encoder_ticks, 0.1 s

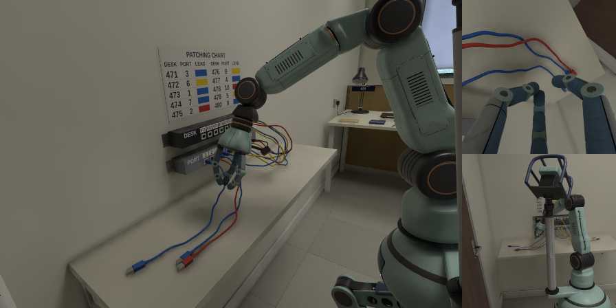R joints -24 5 105 22 44 -93, 423 269 125, 12 41 -90, -24 89 38, 16, tips 0 -8 147, 26 15 147, -7 5 147. Torso joints 125. Base. Camera 42 728 413, 57 -75 -33, -80 -59 -6
1779,2110,3240,2293,2551,984,16,0,-8,147,26,15,147,-7,5,147,125,0,0,2048

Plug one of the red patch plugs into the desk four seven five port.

1742,2150,3227,2300,2553,913,15,0,-8,146,26,15,147,-7,4,147,125,0,0,2048
